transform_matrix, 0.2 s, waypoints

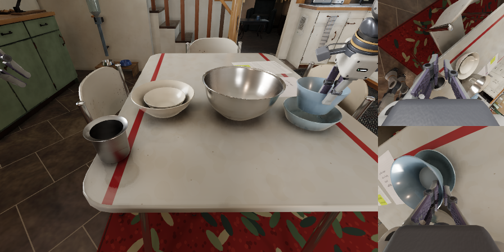R 628 -355 122, 30 -7 -95, -93 22 -30, 10. L 538 420 202, 41 -27 -87, 78 -39 49, 12. Camera 164 5 360, 79 4 -61, 6 -100 0
right matrix: -0.230 -0.927 0.296 0.628 -0.973 0.218 -0.073 -0.355 0.003 -0.304 -0.953 0.122; gripper: 0.010
left matrix: 0.467 0.782 0.414 0.538 0.883 -0.386 -0.267 0.420 -0.049 0.490 -0.871 0.202; gripper: 0.012

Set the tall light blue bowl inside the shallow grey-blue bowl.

right matrix: -0.230 -0.920 0.316 0.628 -0.973 0.219 -0.072 -0.355 -0.003 -0.324 -0.946 0.114; gripper: 0.000
left matrix: 0.467 0.782 0.414 0.538 0.883 -0.386 -0.267 0.420 -0.049 0.490 -0.870 0.201
